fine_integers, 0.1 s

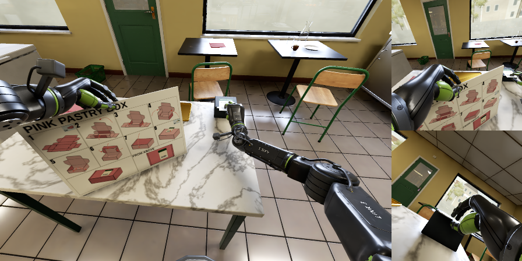R 750 -149 81, 88 7 -47, 47 2 88, 6, tips 15 35 125, 24 57 126, 6 56 126, -10 40 66, -22 39 60. L 470 241 295, 39 -47 -79, -91 -32 -26, 0, tips 14 -47 122, 22 -63 124, 2 -55 124, -10 -43 56, -22 -42 50. Base. Camera 106 3 548, 72 1 -69, 1 -100 0
75032,-14933,8092,15236,16256,9873,643,1528,3545,12461,2362,5733,12592,643,5642,12587,-977,4029,6616,-2154,3905,6001,46966,24088,29514,22573,-17371,9512,0,1358,-4668,12243,2212,-6328,12408,187,-5522,12371,-989,-4326,5581,-2158,-4197,5028,0,0,0

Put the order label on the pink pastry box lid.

75104,-14940,8131,15245,16242,9863,0,1528,4045,12412,2365,5076,12552,643,5088,12538,-1059,4034,6574,-2087,3906,5980,46930,24089,29580,22582,-17392,9514,0,1156,-6668,11243,2113,-5428,12108,468,-4087,11529,-1002,-4350,5563,-2124,-4200,5036,0,17,-2
